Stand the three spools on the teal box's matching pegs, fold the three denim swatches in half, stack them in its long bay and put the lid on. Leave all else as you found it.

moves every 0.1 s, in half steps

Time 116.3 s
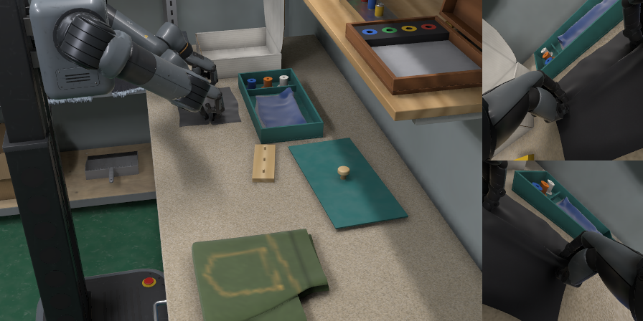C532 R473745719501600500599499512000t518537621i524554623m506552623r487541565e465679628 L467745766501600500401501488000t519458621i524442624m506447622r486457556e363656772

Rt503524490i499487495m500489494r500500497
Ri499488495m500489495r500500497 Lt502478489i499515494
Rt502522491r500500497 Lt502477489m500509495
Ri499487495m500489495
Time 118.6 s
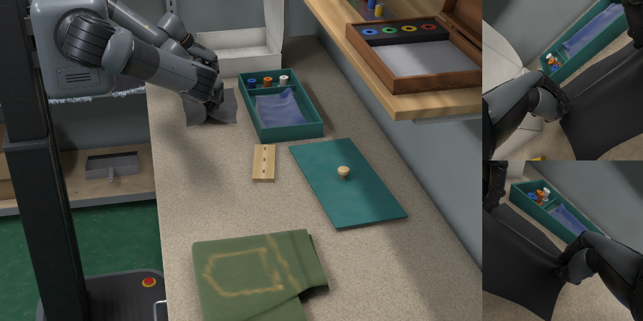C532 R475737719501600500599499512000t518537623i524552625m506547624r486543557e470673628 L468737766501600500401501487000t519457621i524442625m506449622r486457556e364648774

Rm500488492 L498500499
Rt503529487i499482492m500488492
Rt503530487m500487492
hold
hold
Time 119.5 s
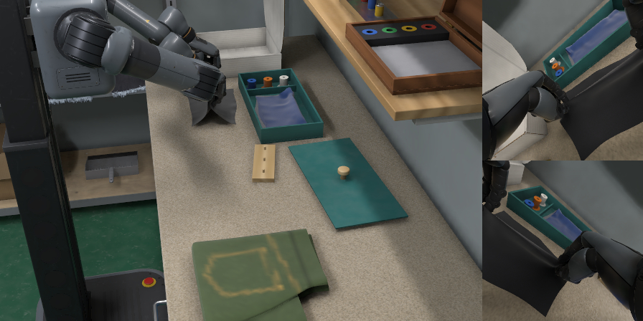C532 R477731718502600501599498514000t518537624i524552625m506546624r486543557e473671626 L470732765501600500401501486000t519457621i524442625m506449622r486457556e366644775

R535434475503490495500t503530486 L535430475502494494500e513478506
R542440461503486495500t503531486 L538438460502492494500e512508503
R547456440504480493500 L543454442502488489500e521540502
R549472425505476492500 L546472427503488488500e527568499
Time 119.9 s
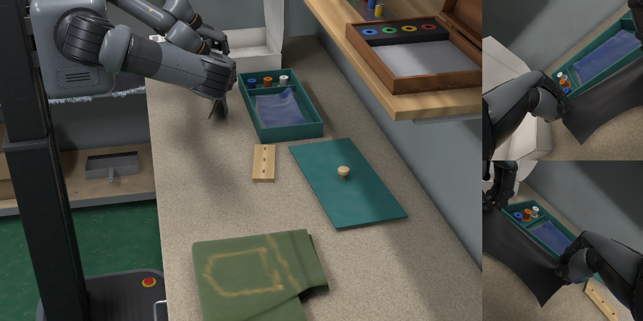C532 R487717710507600505596492526000t518537624i524552625m506546624r486543557e481664613 L479717757507600502402507480000t519457621i524442625m506449622r486457556e369644776

R549482418508474491500i498481492 L547480418503488488500
R548486419507476493500e513468382 L543484420502488489500
R537490436506482494500e504472407 L532486437502490489500
R523494458505488496500e498480437 L522490459503494492500
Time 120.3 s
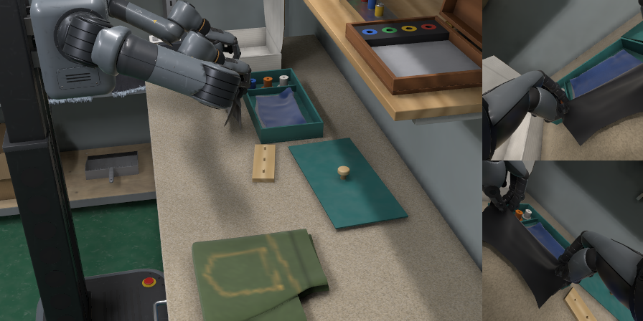C532 R497713694512599512590484541000t518537624i524552625m506546624r486543557e484658589 L489713740515599505405516472000t519457621i524442625m506449622r486457556e378662774

R510498481501494498500e498490467 L510498481
R503500495
hold
hold
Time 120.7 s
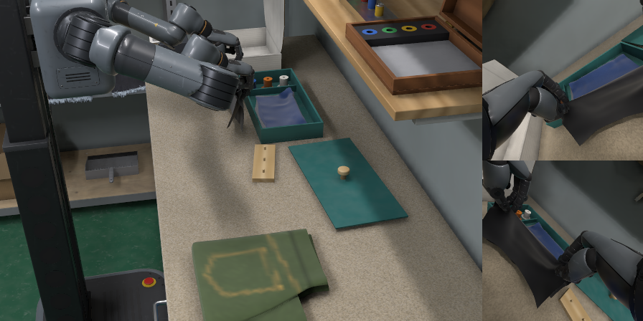C532 R498712692512598513588483544000t518537624i524552625m506546624r486543557e483657585 L491712738517598505406518471000t519457621i524442625m506449622r486457556e380665773

hold
hold
hold
hold
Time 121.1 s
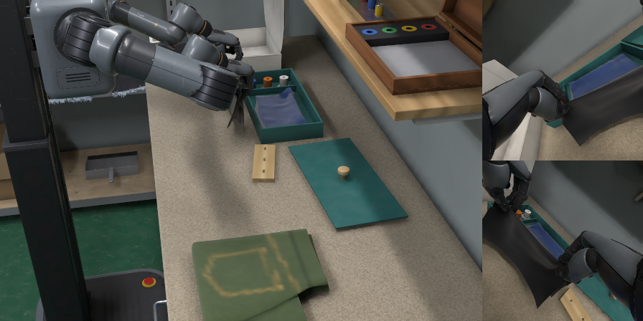C532 R498713691512598513589484543000t518537624i524552625m506546624r486543557e483657585 L491712738517598505406517471000t519457621i524442625m506449622r486457556e380665773

hold
hold
L500498500500498500500
hold
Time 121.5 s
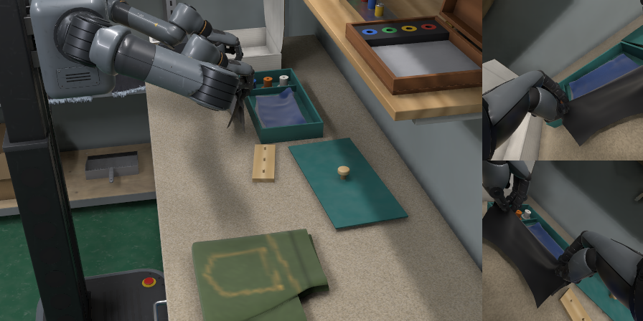C532 R498713692512598513589484543000t518537624i524552625m506546624r486543557e483657585 L490712738517598505406517471000t519457621i524442625m506449622r486457556e380665773

hold
hold
hold
R503500499 L503502502
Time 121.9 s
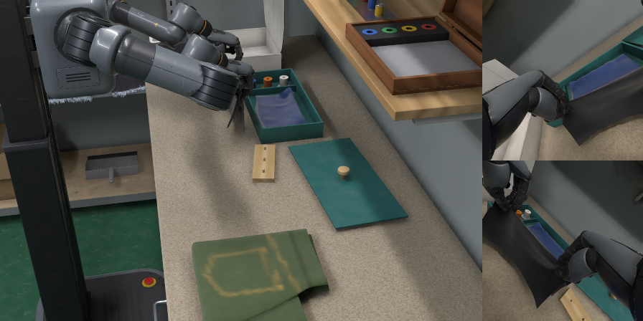C532 R498713692512598513589484543000t518537624i524552625m506546624r486543557e483657585 L491712738517598505406517470000t519457621i524442625m506449622r486457556e380665773

R519506500501500498500 L521508504499502497500
R537514505503500495500 L543516507502502494500
R561526509505498492500 L569524512503502492500
R581534512507498490500e498510506 L590532516504502491500
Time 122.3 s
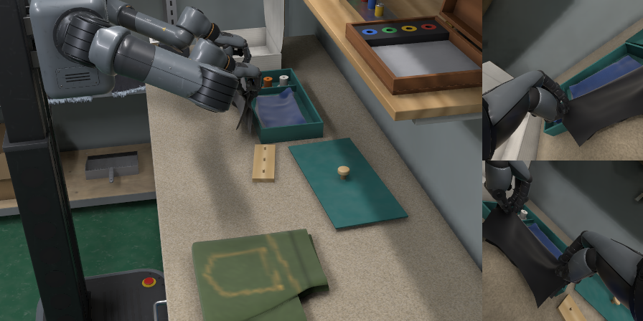C532 R506716693516598515588480543000t518537624i524552625m506546624r486543557e483658586 L499716740520598506406521472000t519457621i524442625m506449622r486457556e386671771

R588536512507500490500e500510512 L600534515503502488500
R588536512507500490500e497514515 L602536517504502486500
R581542512507500490500e494522520 L593542515503504488500
R573548510505500492500e492528523 L581548512501504491500
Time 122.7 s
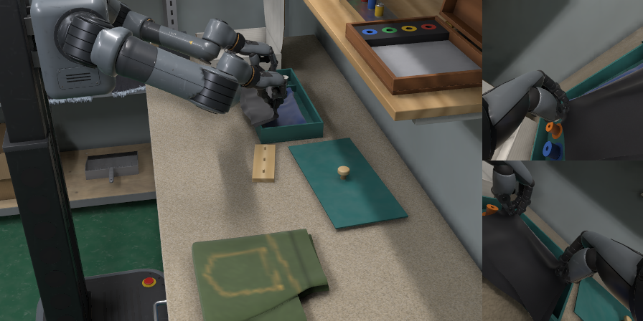C532 R525724696522596519586472542000t518537624i524552625m506546624r486543557e483661590 L521724743528596508408529474000t519457621i524442625m506449622r486457556e400680765

R562556507503500495500e490530527 L567554511502502494500
R553558506502500497500e489530531 L556556510
R543552504e489526528 L542552509
R529540503499500497500e490520522 L532540506
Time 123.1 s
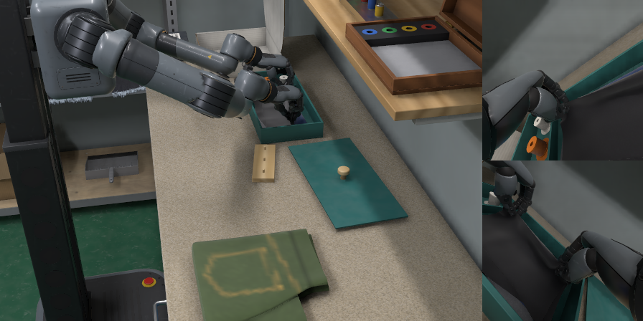C532 R537736698524595520586469541000t518537624i524552625m506546624r486543557e480667596 L534736745530595508408531476000t519457621i524442625m506449622r486457556e410685758

R516522501 L515522503
L503506502
L499500502501500498500m500508496
R499500497
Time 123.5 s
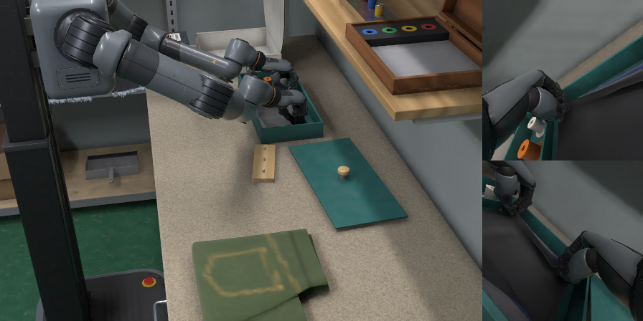C532 R539738698525595519585469542000t518537624i524552625m506546624r486543557e480669599 L536738745531595508408532476000t519457621i524442625m506449622r486457556e412687756

hold
hold
R501500498498500503500
R501500498496500507500 L501502503
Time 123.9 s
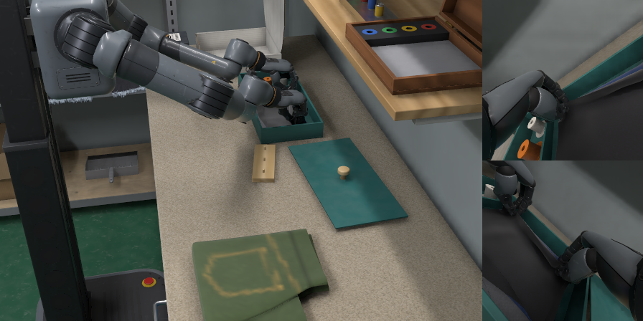C532 R539739698524595519586470542000t518537624i524552625m506546624r486543557e480668599 L536738745531595508408532476000t519457621i524442625m506449622r486457556e412687756

R503500499495500508500
R504502498493500507500
R505502496493500507500
R504502498492500509500 L499502502
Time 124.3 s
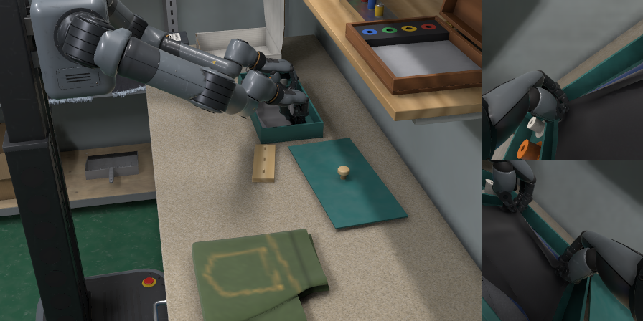C532 R540739698519597515587477543000t518537624i524552625m506546624r486543557e481666601 L536739745531595508408532476000t519457621i524442625m506449622r486457556e412687756

R504500498492500509500
R502500497493500510500 L499502502
R504500498495500508500
R504502498493500507500
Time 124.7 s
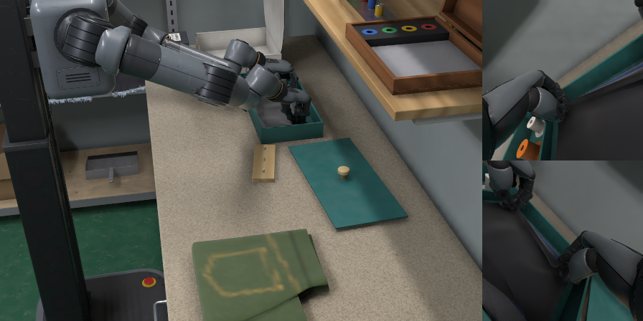C532 R540739698512599510588485544000t518537624i524552625m506546624r486543557e483663603 L536739745531595508408532476000t519457621i524442625m506449622r486457556e412687756

R504502498492500509500
R505500496493500507500t503530486m500488492
Rt501521492i499489496m500496496r500499502 Lt500486494i499509496m500502498r500501502
Rt499502498i501506500m500513501r500497506 Lt498503500i500498499m500492502r500501505
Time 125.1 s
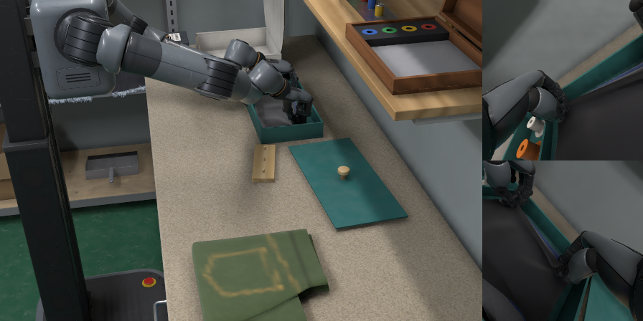C532 R540739698507600506589491545000t518537624i524552625m506546624r486543557e483661605 L536739745531595508408532476000t519457621i524442625m506448622r486457557e412687756

Rt499488500i501515500m500520501r500499507 Lt498516502i501491500m500484503r500503507
Rt498484500i502516499m500517500r500498507 Lt497519502i501490500m500484502r500501506
Ri501515499m500515500r500499505 Lt499515502m500490501r500501505
Rt500494500i501506499m500508500 Lt500506500m500497500r500500504
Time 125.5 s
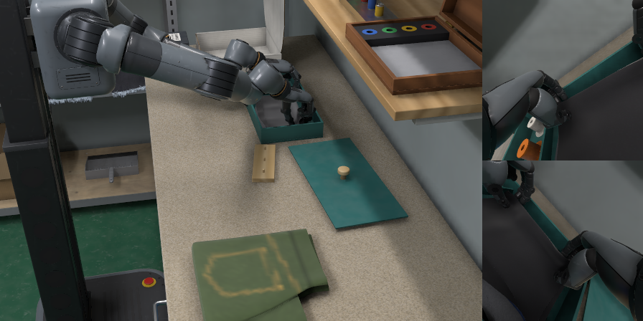C532 R540739698507600506589491545026t517524623i525569625m506566624r487540566e483661605 L536739745531595509408532476025t517474623i525433624m506432624r487459564e412687756

Rm500504501 Lt500501500
hold
Rt500501500
L499498497
hold
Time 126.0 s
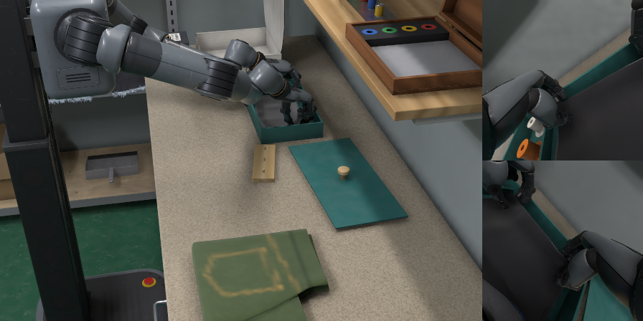C532 R540739698507600506589491545030t517523623i526570624m506570625r487540567e483661605 L536739745531595509408532476027t517475623i525432624m506432624r487459567e412687756

hold
hold
R500482500 L500482500
R502460501501500498500e512474493 L500466500t500498500i500501500m500502500
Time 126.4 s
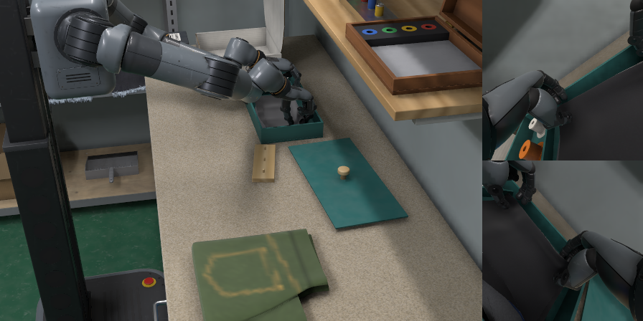C532 R540737698508600506589491545030t517524623i526570624m506570625r487540567e484660605 L536736745531595509408532476027t517475623i525432624m506432624r487459567e412686756

R504438501502500497500e514462485 L494468498498502506500t500497500m500501500
R504428501502500497500e514462483 L484478495497502512500t501489498i500504500m500504499r500500498
R506436502502500497500e510468485 L475488491494504520500t500499500i500499500m500501500r500501500
R503458502e505478492 L472498489492504526500t501493498i500503499m500504499r500500498
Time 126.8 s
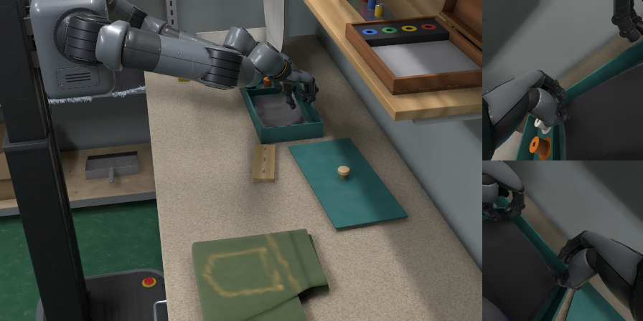C532 R542723698510599508589487545030t517524623i526570624m506570625r487540567e486652601 L531733744520598505405521477019t517469623i525433624m506434624r487460566e412681761

R502478501 L469502489493504529500t499504501i500500501m500499501r500500501
L469504489494504527500i500500501m500499501
L478514490496504521500
L489526495497502512500
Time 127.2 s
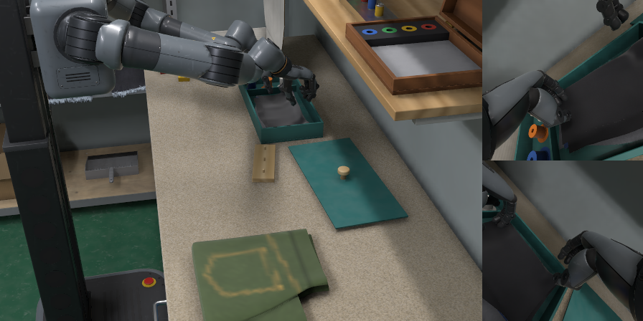C532 R542721698510599508589487545030t517524623i526570624m506570625r487540567e487651601 L525735741503600501402503479021t517472623i525434625m506434625r487460567e414676764

L497528498t500501500
L497528501
L498526499
L500524500
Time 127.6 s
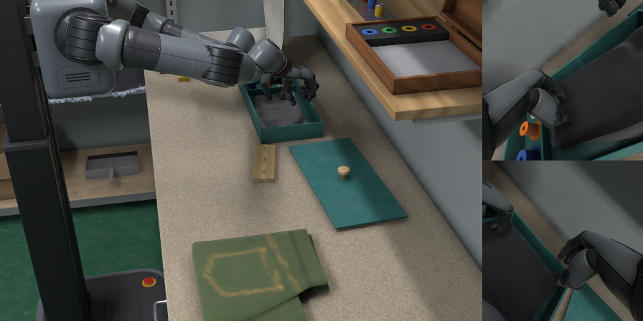C532 R542721698510599508589487545030t517524623i526570624m506570625r487540567e487651601 L525741741502600500402502479022t516472623i525434625m506434625r487460567e414678762

L500514500
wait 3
Li500501499
hold
L492500495e498494506
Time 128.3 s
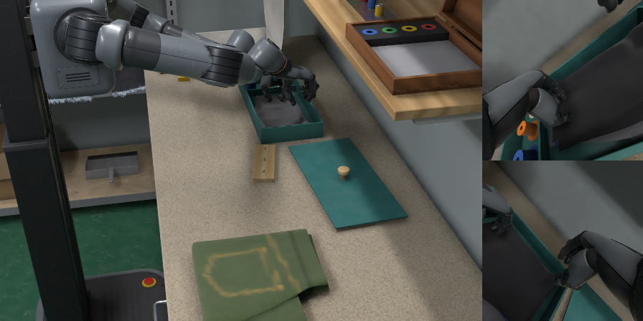C532 R542721698510599508589487545030t517524623i526570624m506570625r487540567e487651601 L525742741502600500402502479022t516472623i525434624m506434625r487460567e414679762

L485500490e493496507
L482500488t501501501
L483500489i500499501
L490502493
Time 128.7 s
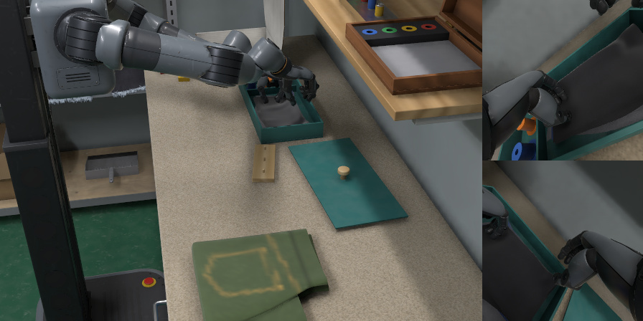C532 R542721698510599508589487545030t517524623i526570624m506570625r487540567e487651601 L521742739502600500402502479022t517472624i525434624m506434625r487460567e412679763

L497502498
hold
Lt500502500
R501500496t500496500i500503500m500503499 L500498500
R506500480t500491500i501509500m500509499 L500484500
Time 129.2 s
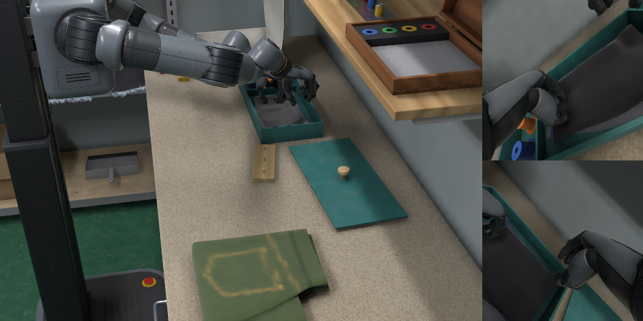C532 R542721698510599508589487545030t517524623i526570624m506570625r487540567e487651601 L521742739502600500402502479021t517472624i525434625m506434625r487460567e411679763

R514500457t500486500i501514500m500514500 L501464498t500502500
R520500429498498503500t500488500 L501438498
R527500408497498505500e497478431 L496420499t500502500i500498500m500498500
R531502398497498505500e496468430 L480420506502500501500t500507500i501493500m500492500
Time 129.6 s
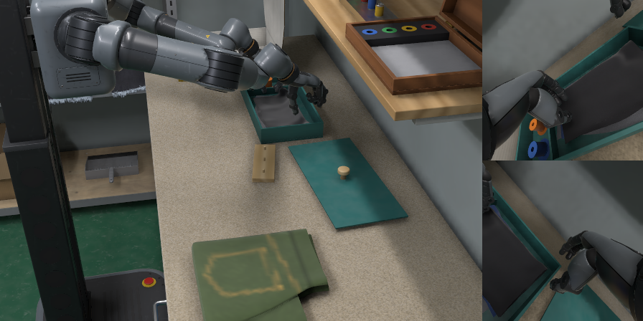C532 R545721687509599507588489545057t517510623i527584624m506584625r487540567e487649589 L521733739502600500402502479024t517474624i525433625m506434625r487460567e411674767

R531502398497496505500 L459436511t500512500i501487500m500487500
R531500398497496505500 L434460524t500516500i502484500m500484500
R529500397497498505500 L413480531499500502500
R528500399497498505500 L404490533499498502500e414440532
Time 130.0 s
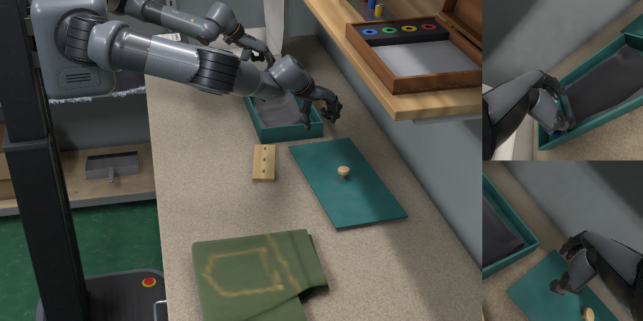C532 R553722661505600504588493548060t517508623i527585624m506585625r487540567e484643575 L507720743502600501402502479056t517489624i527417625m506417625r487460567e398666774

R528502399497496505500 L404492533
R531502398497496505500e486466462 L404492533
R532502401495498504500e490468472 L408492531501498503500
R528506418495500504500e492476483 L421494525
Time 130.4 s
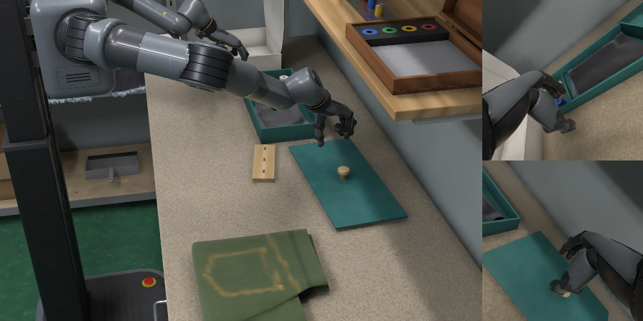C532 R559722639502600502586497550060t517508623i527585624m506585625r487540567e481636567 L486718751501600501403502477060t517491624i527415625m506415625r487460567e380648778

R519516438498498503500 L436496520e461414501
R516520446 L445496519499500502500e472410496
R512528460497500501500 L452498514e477432492
R509536475497500501500 L457498510
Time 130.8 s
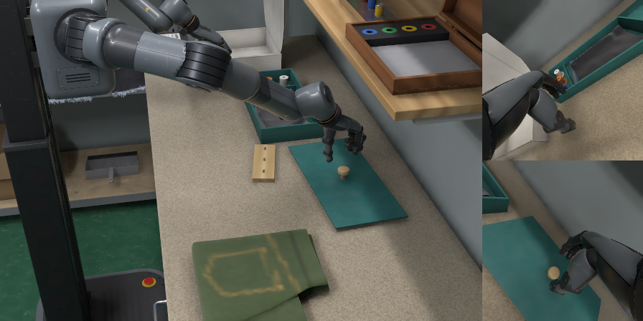C532 R563726627501600500586499551060t517508623i527585624m506585625r487540567e480636565 L474717755501600500403501477060t517491624i527415625m506415625r487460567e372631777

R502530489 L470498509499500502500
R499512497 L487500506
R500500500500500500500
hold
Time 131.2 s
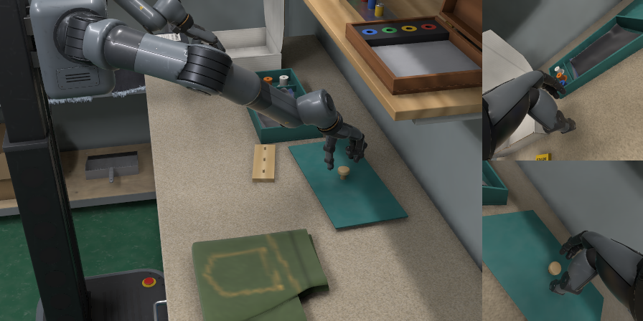C532 R563730625501600500586500551060t517508623i527585624m506585625r487540567e480638566 L470717756501600500403501477060t517491624i527415625m506415625r487460567e368630776

hold
hold
hold
hold
L499500502
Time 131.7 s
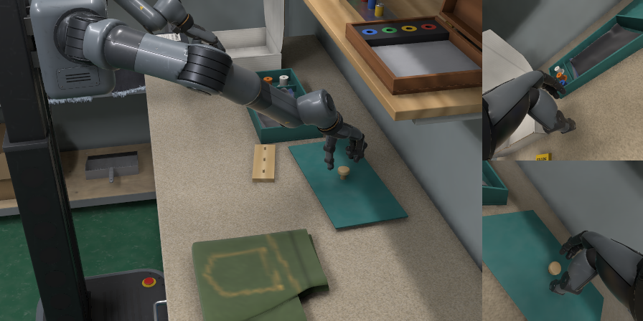C532 R563730625500600500586500551060t517508623i527585624m506585625r487540567e480638566 L470717756500600500403500477060t517491624i527415625m506415625r487460567e368630776

hold
hold
R503514502t500503500i500498500m500499500
R506526506t500506500i499494500m500495500
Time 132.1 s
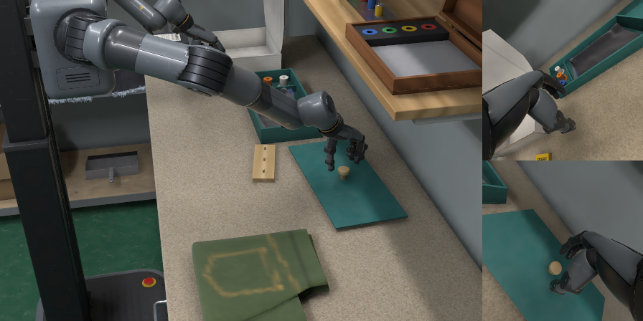C532 R564732626500600500586500551058t517509623i527584624m506584625r487540567e481639566 L470717756500600500403500477060t517491624i527415625m506415625r487460567e368630776

R504534508
R504536505i500499500m500499500
R501536503t501511499i500495500m500496499r500501498
R500526500t500504500m500495500r500501500
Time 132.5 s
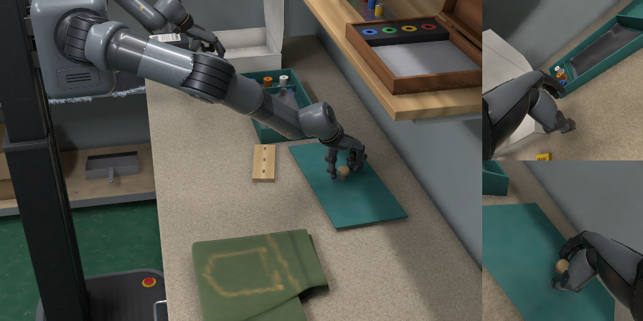C532 R565740627500600500586500551043t517518623i526578624m506579624r487540566e482644569 L470717756500600500403500477060t517491624i527415625m506415625r487460567e368630776

R498514499t500504500
Rt499502500i500496500m500496500r500500501
Rt500503500i500496500m500495500
Ri500496500m500495500
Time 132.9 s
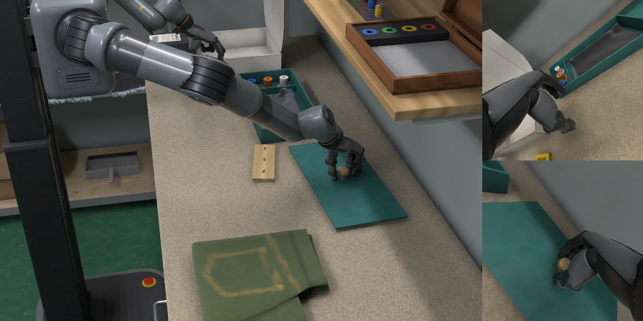C532 R564741627500600500586500551035t517521623i526572624m506573624r487541567e481646570 L470717756500600500403500477060t517491624i527415625m506415625r487460567e368630776

Rt500503500i500496500m500495500
Ri500496500m500495500
Rt500503500i500496500m500495500
Rt500503500i500496500m500495500
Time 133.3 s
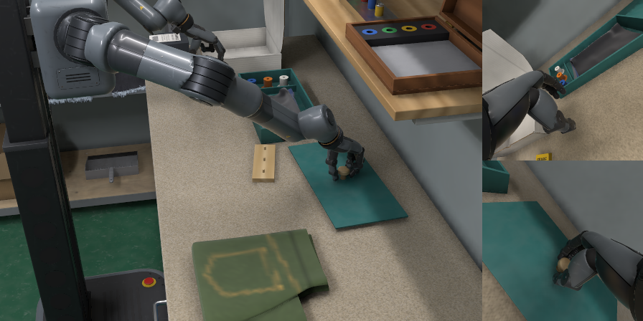C532 R564741626500600500586500551026t517524623i525568624m506567624r487541567e481646570 L470717756500600500403500477060t517491624i527415625m506415625r487460567e368630776

Ri500496500m500495500
Rt500503500i500496500m500495500
Rt500503500i500496500m500495500
Rt500503500i500496500m500495500
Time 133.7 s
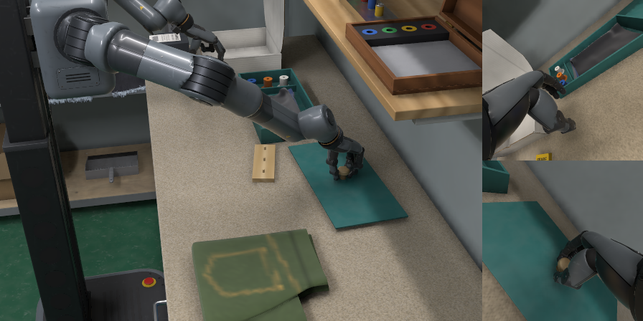C532 R564741626500600500586500551019t517527623i525563624m506561625r487541567e481646570 L470717756500600500403500477060t517491624i527415625m506415625r487460567e368630776

Rt500504500i500496500m500495500
Ri500496500m500495500
Ri500498499m500498499
Rt501513497i500494498m500495497r500500498
Rt502522492i499490496m500491494r500500497
Rt502525491i499489496m500489494
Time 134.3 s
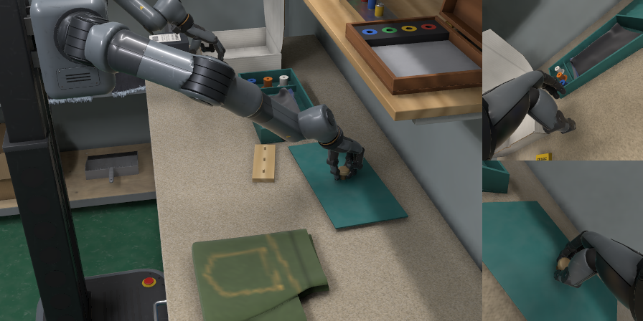C532 R564741626500600500586500551011t517531623i525560624m506557624r487541565e481646570 L470717756500600500403500477060t517491624i527415625m506415625r487460567e368630776

Ri499488496m500487494r500500497
Rr500500497
hold
R500498500r500500497
